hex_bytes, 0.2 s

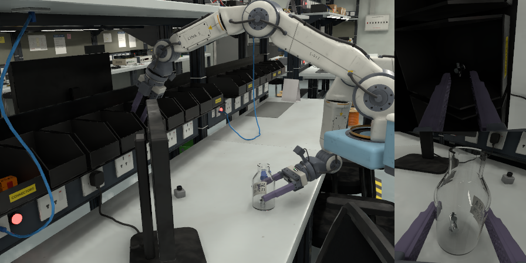R 177 482 1028, -92 28 -26, -27 0 96, 69. L -204 256 1141, -47 85 23, 76 53 -37, 30. Camera 532, -1 26 96, 100 4 0

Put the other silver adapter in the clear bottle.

800800800800800800436800800800800800800A07
